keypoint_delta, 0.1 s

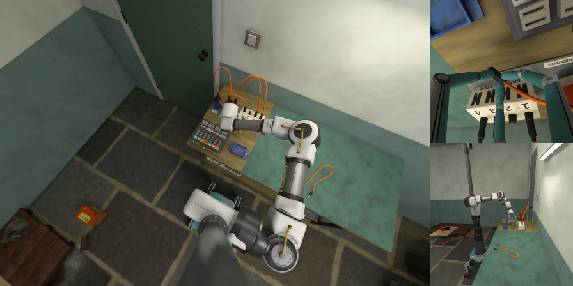R 163 992 501, 31 93 18, -21 -12 97, 13, tips 0 -21 199, 9 2 197, -8 1 196. Base. Camera 1070, 0 93 36, 100 0 0

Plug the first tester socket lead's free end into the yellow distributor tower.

R476482506496496530506488520t500502501i484497494m516497494 B500500500
